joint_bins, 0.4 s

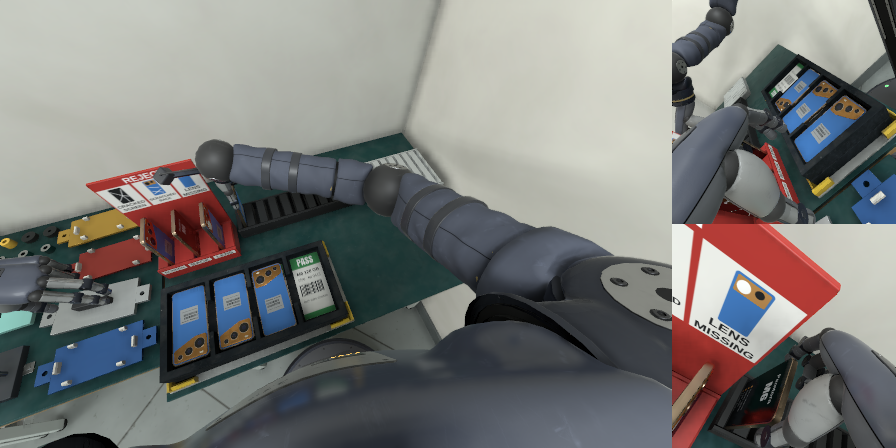R joints 61 -2 -72 73 24 -79 67, 593 117 158, -1 6 -100, 100 5 0, 55, tips 15 -1 124, 15 94 125, 6 43 74, -10 40 66, -21 39 59. L joints 55 89 -70 97 136 -77 -102, 366 400 211, 1 -18 -98, 12 98 -17, 90, tips 15 6 124, 24 -100 125, 6 -99 125, -10 -40 66, -22 -39 60. Torso joints 778. Base. Camera 116 -20 674, 50 -15 -85, -29 -96 0

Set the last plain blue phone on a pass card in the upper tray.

128 128 127 127 128 129 128 93 129 143 128 129 113 128 128 128 126 128 128 126 128 129 127 128 128 128 128 128 128 128 239 128 128 128 128 128 128 128 128 128 128 128 128 128 128 128 128 128 128 128
